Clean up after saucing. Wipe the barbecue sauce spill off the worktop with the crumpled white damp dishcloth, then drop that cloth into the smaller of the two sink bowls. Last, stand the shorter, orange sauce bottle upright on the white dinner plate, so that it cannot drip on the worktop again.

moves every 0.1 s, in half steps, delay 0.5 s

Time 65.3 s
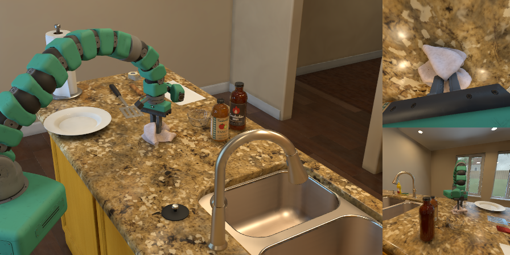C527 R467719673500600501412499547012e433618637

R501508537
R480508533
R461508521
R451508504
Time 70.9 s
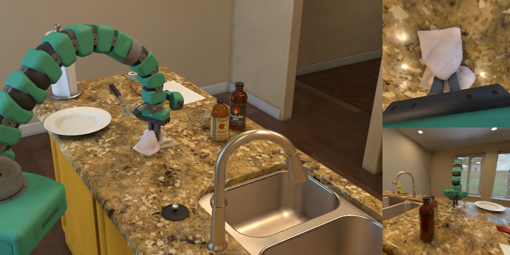C527 R469720659498600501412498547012e435614629

R451512598
R421514578
R398512547
R386512515
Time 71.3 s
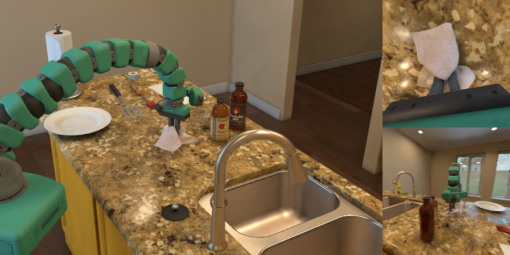C527 R485721672498600499412499547012e447626634

R388510479
R398510447
R424510416
R450510395
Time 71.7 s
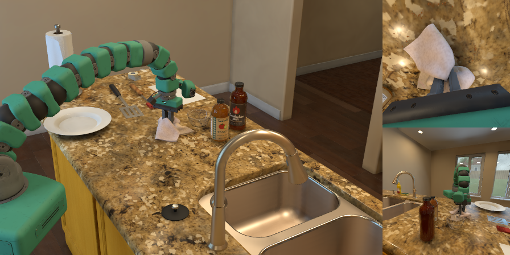C527 R475721690501600501412500547012e442632646

R485510386
R517510385
R551512397
R578510418
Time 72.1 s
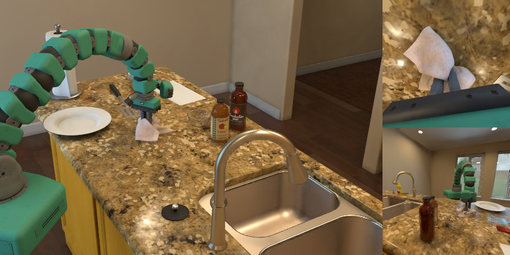C527 R455721684502600503412500547012e426620646

R572510444
R540510472
hold
hold
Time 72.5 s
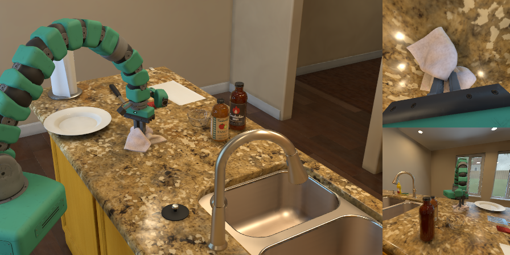C527 R454721663500600502412499547012e424611634

hold
hold
hold
hold
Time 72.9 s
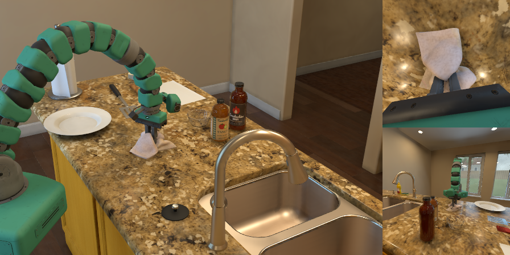C527 R464721654499600501412499547012e433611626

hold
hold
hold
hold
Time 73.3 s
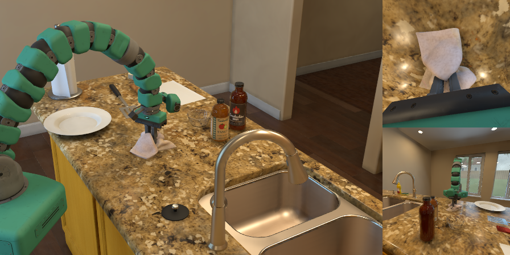C527 R464721654499600501412499547012e433611626

R503490497
R506476493
R509450492
R509422492
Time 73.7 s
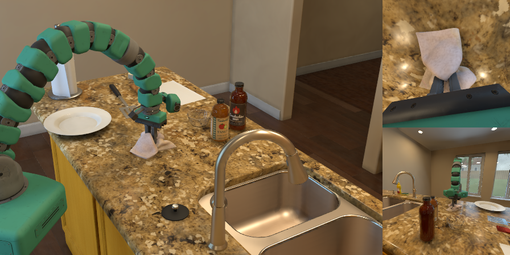C527 R464721654499600501412499547012e433611626

R509396492
R511388491
R516390486
R525392482
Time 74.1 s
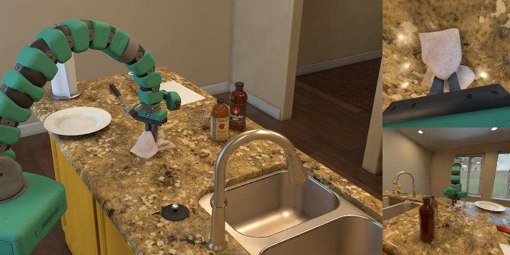C527 R465718654499600500412499547012e433610625

R545406469501504497500
R565426454503508492500
R583452444503512488500
R588476437503514488500
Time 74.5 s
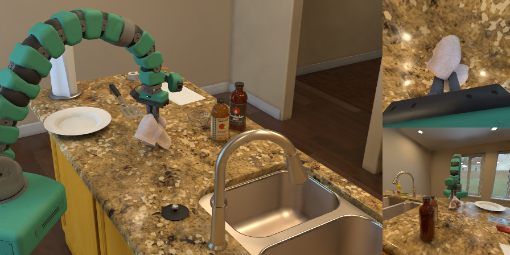C527 R467697652500600500412500547012e429599620

R588492437503514488500
R582496442505512487500
R562496457503510488500
R543496473502506490500
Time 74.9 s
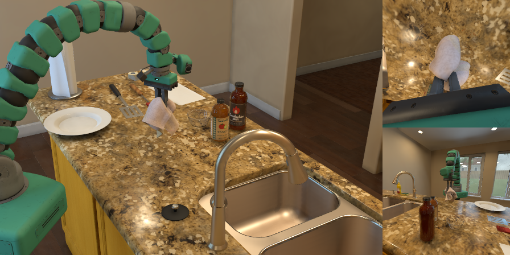C527 R477680645503600502414502550012e431590612

R520494487
hold
R500496500499502498500
R500498500
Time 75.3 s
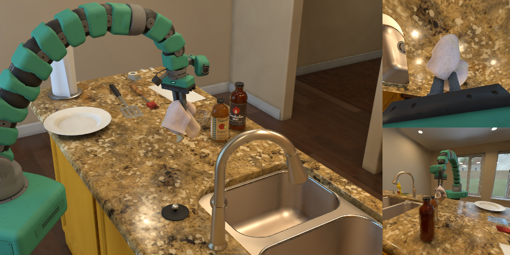C527 R494678633511599504419506558012e438590603

hold
hold
hold
hold
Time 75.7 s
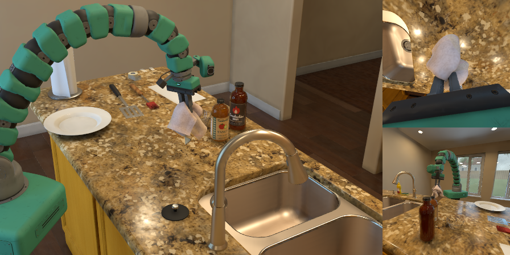C527 R498678631514599505420508559012e440590600

hold
hold
hold
hold
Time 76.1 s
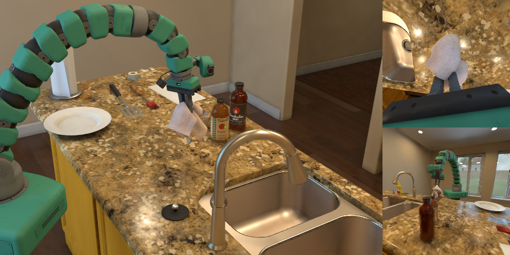C527 R498678631514599504420509559012e440590600

hold
hold
hold
hold
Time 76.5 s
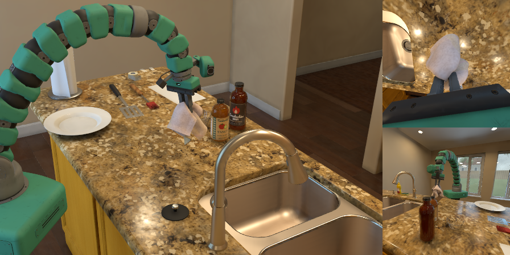C527 R498678631514599504420509559012e440590600

hold
hold
hold
hold
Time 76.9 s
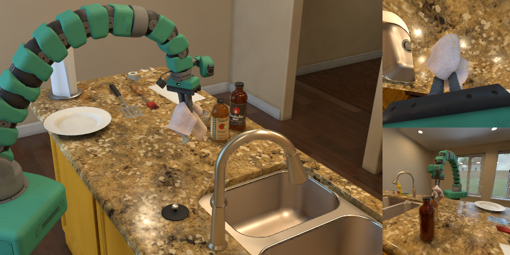C527 R498678631514599504420509559012e440590600

hold
hold
hold
hold
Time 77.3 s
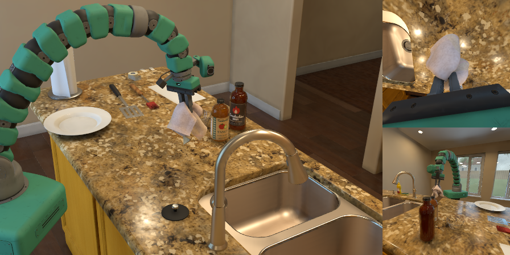C527 R498678631514599504420509559012e440590600

hold
hold
hold
hold
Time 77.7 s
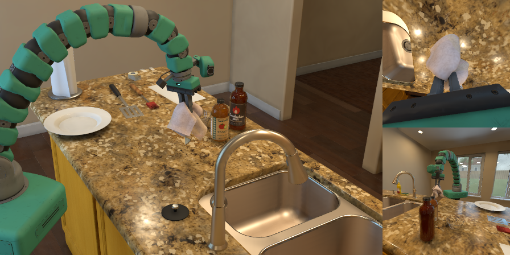C527 R498678631514599504420509559012e440590600

hold
hold
hold
hold
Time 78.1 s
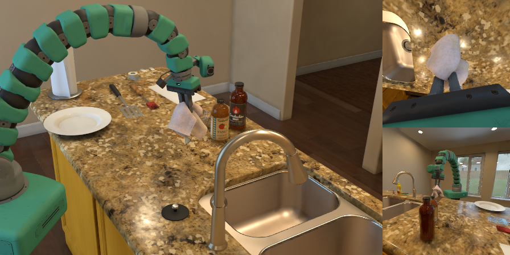C527 R498678631514599504420509559012e440590600

hold
hold
hold
hold
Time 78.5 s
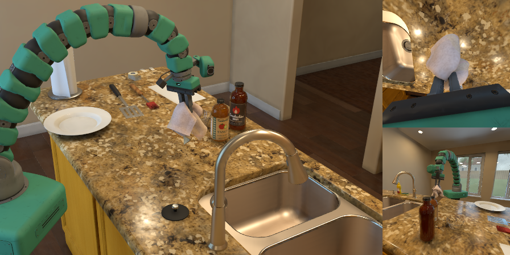C527 R498678631514599504420509559012e440590600

hold
hold
hold
hold
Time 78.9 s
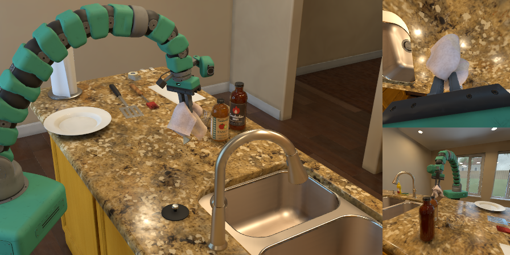C527 R498678631514599504420509559012e440590600

hold
hold
hold
hold
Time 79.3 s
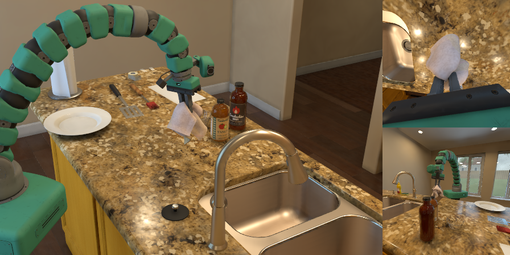C527 R498678631514599504420509559012e440590600

hold
hold
hold
hold
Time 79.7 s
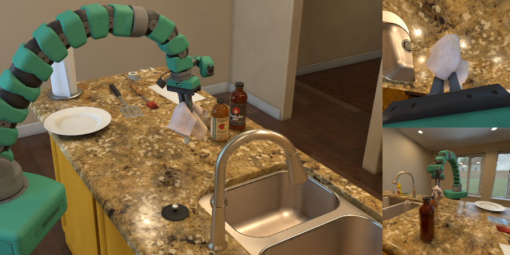C527 R498678631514599504420509559012e440590600

hold
hold
hold
hold
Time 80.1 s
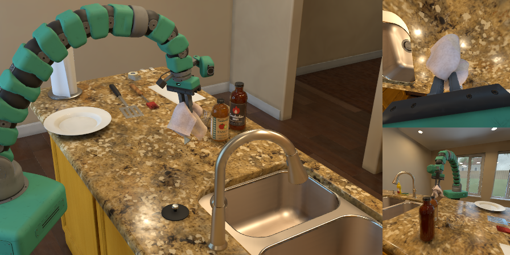C527 R498678631514599504420509559012e440590600

hold
hold
hold
hold
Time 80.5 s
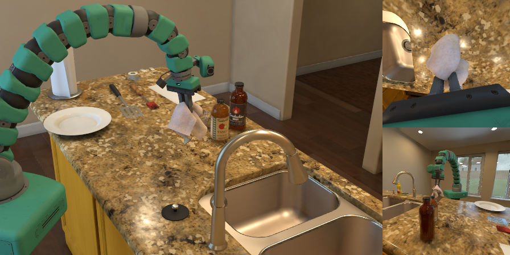C527 R498678631514599504420509559012e440590600

hold
hold
hold
hold
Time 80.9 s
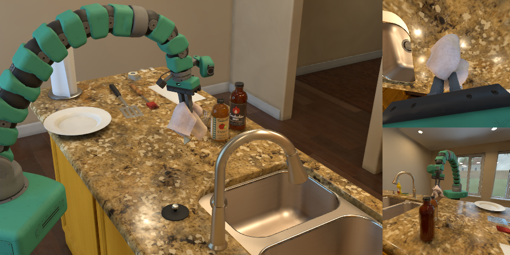C527 R498678631514599504420509559012e440590600

hold
hold
hold
hold
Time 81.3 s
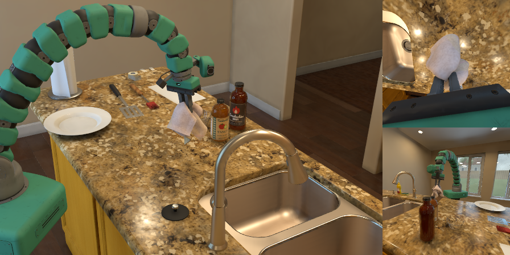C527 R498678631514599504420509559012e440590600

hold
hold
hold
hold
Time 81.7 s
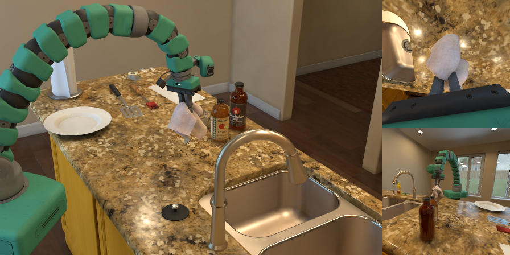C527 R498678631514599504420509559012e440590600

hold
hold
hold
hold
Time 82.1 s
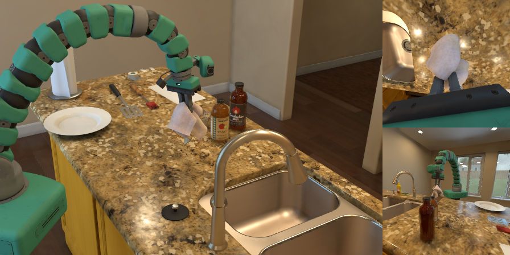C527 R498678631514599504420509559012e440590600

hold
hold
hold
hold
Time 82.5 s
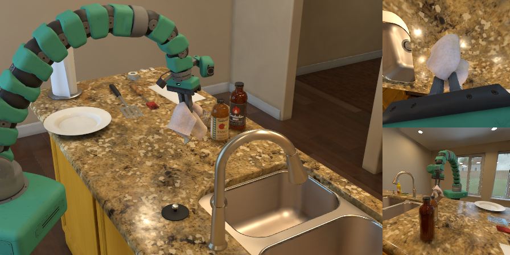C527 R498678631514599504420509559012e440590600

hold
hold
hold
hold
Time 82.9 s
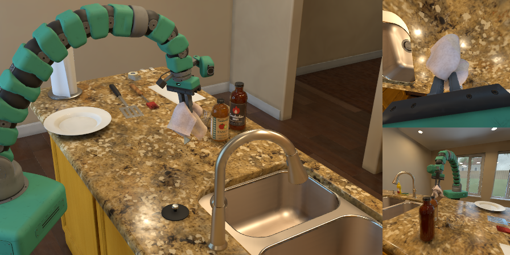C527 R498678631514599504420509559012e440590600

hold
hold
hold
hold
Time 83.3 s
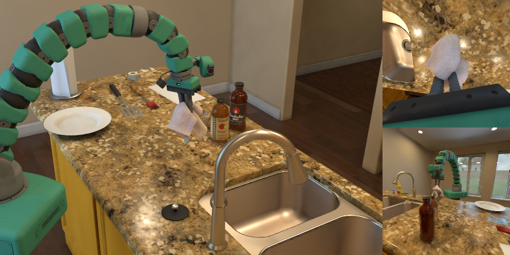C527 R498678631514599504420509559012e440590600

hold
hold
hold
hold
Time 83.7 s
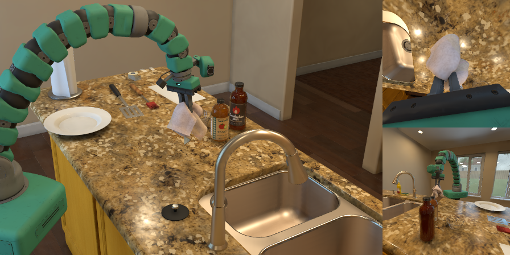C527 R498678631514599504420509559012e440590600

hold
hold
hold
hold
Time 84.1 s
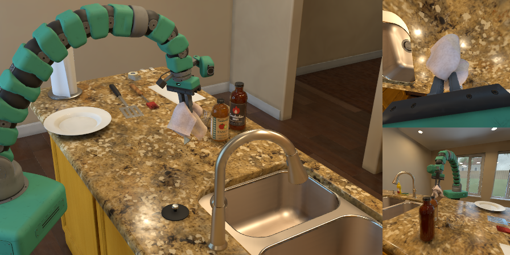C527 R498678631514599504420509559012e440590600

hold
hold
hold
hold
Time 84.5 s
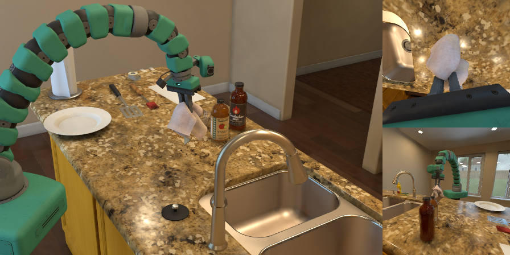C527 R498678631514599504420509559012e440590600

hold
hold
hold
hold
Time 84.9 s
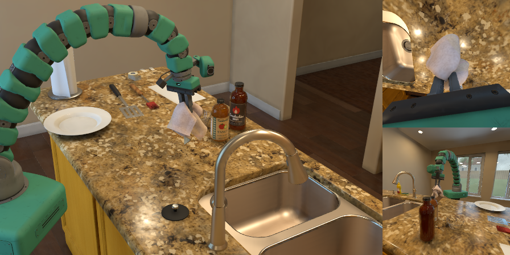C527 R498678631514599504420509559012e440590600

hold
hold
hold
hold
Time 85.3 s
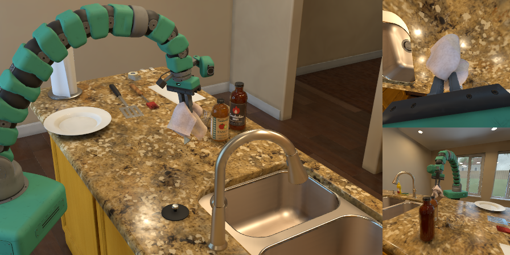C527 R498678631514599504420509559012e440590600

hold
hold
hold
hold
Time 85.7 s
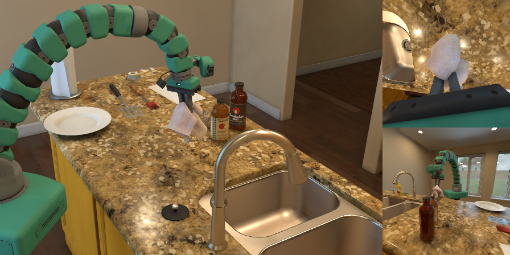C527 R498678631514599504420509559012e440590600

R486496504500506500500
R469498509499512503500
R442498517500520504500
R420500522501528506500
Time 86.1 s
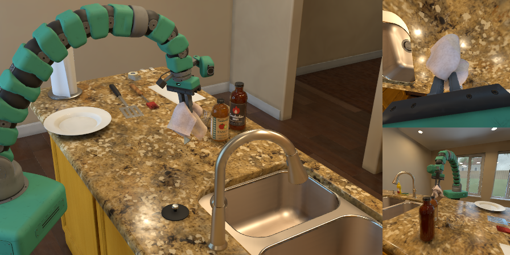C527 R498678631514599504420509559012e440590600

R402498526500534509500
R398498532500536511500
R394500533500538511500
R396500532500538511500
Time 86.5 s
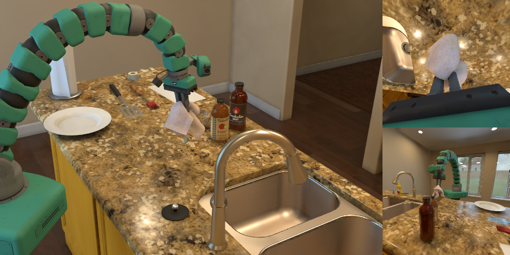C527 R494678633514599504423508563012e438590601

R404506529499538512500e442494532
R411512526499536512500e448500531
R424524525500534511500e460508528
R435538522501528508500e473516527
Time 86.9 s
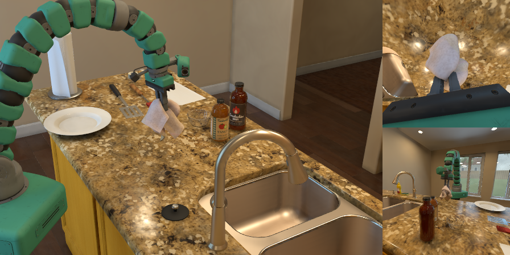C527 R474679638509600502440504580012e426585606

R448560516501518506500e487526525
R461576511e495536528
R477584508e507546530
R490586502e517550528
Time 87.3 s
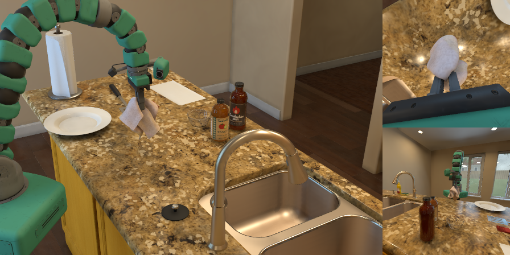C527 R455681644504600499463502593012e413583612

R497588497e523552523
R500582500e525550522
R500564500e519542518
R500540500e512528512
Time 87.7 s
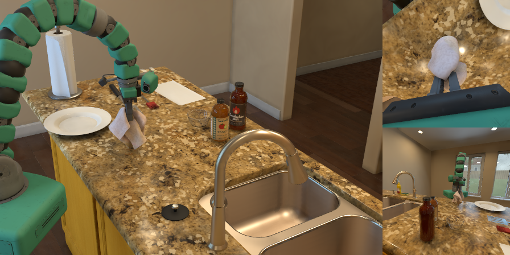C527 R445695647500600499473501596012e409588618

R499518498e507514506
Re503504501
hold
hold
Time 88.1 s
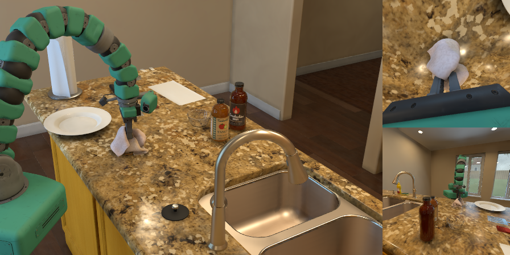C527 R445713648500600499473501596012e414599624

hold
hold
hold
hold
